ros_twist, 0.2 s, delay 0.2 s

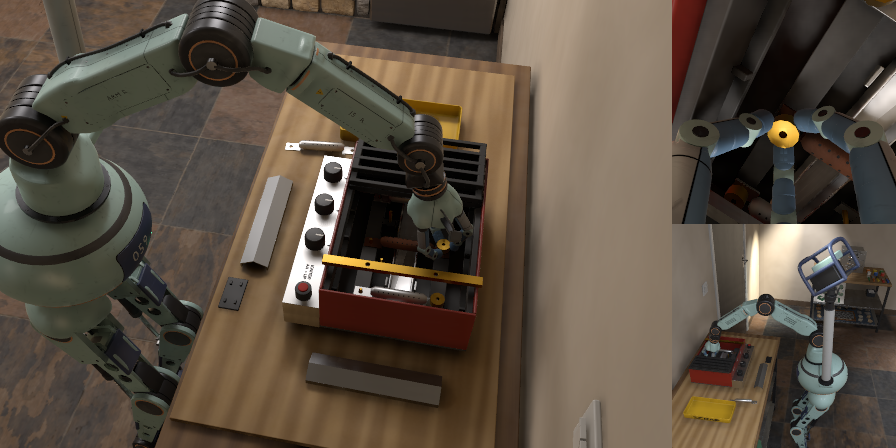R 672 56 925, 26 0 -97, -97 0 -26, 20, tips 0 -18 146, 16 9 147, -16 9 147. Base. Camera 634 -758 1954, -12 62 -77, 98 20 0

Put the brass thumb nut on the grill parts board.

twist: {linear: {x: -0.004, y: -0.004, z: 0.133}, angular: {x: 0.00, y: 0.00, z: 0.00}}
gripper: {position: 0.005}
thumb: {thumb_x: 0.000, thumb_y: 0.000, thumb_z: 0.000}
index: {index_x: 0.000, index_y: 0.000, index_z: 0.000}
middle: {middle_x: 0.000, middle_y: 0.000, middle_z: 0.000}
cmd_vel: {linear: {x: 0.000, y: 0.000}, angular: {z: 0.00}}
